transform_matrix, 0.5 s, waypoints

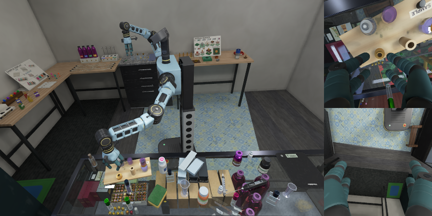R 352 -317 1337, 0 0 -100, 0 100 0, 112, tips 19 -66 131, 19 66 131, -19 66 131, -19 -66 131. L 435 651 1014, 0 0 -100, -93 38 0, 30, tips 19 23 131, 19 -23 131, -19 -23 131, -19 23 131. Base. Camera 161 1226 1786, -3 -81 -59, -99 9 -8
right matrix: -1.000 0.000 -0.002 0.352 0.000 1.000 0.000 -0.317 0.002 0.000 -1.000 1.337; gripper: 0.112; thumb: 0.019 -0.066 0.131; index: 0.019 0.066 0.131; middle: -0.019 0.066 0.131; ring: -0.019 -0.066 0.131
left matrix: -0.377 -0.926 -0.002 0.435 -0.926 0.377 -0.002 0.651 0.003 0.001 -1.000 1.014; gripper: 0.030; thumb: 0.019 0.023 0.131; index: 0.019 -0.023 0.131; middle: -0.019 -0.023 0.131; ring: -0.019 0.023 0.131
base: 0.000 0.000 0.000

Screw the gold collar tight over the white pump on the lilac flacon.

right matrix: -1.000 0.000 -0.002 0.352 0.000 1.000 0.002 -0.316 0.002 0.002 -1.000 1.337
left matrix: -0.192 -0.981 -0.005 0.434 -0.981 0.192 0.006 0.664 -0.005 0.006 -1.000 0.972
